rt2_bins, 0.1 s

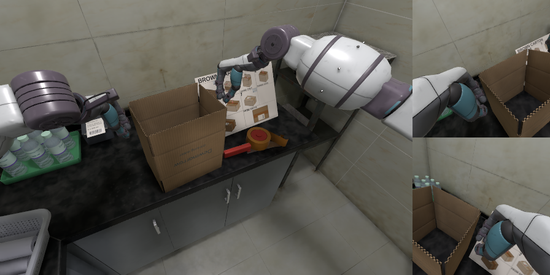R 773 7 294, -14 22 -97, 72 70 5, 9, tips 22 40 153, 29 66 155, 6 71 155. L 568 295 293, 15 -21 -96, -90 -42 -5, 5, tips 22 -42 154, 30 -70 155, 6 -66 155. Base. Head 6 46. Camera 160 8 703, 69 7 -72, 10 -100 0

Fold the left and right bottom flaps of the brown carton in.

0 128 128 128 128 128 128 252 128 129 128 128 128 128 128 127 128 128 128 128 128 128 128 255 128 127 128 128 128 128 128 128 127 128 128 128 128 128
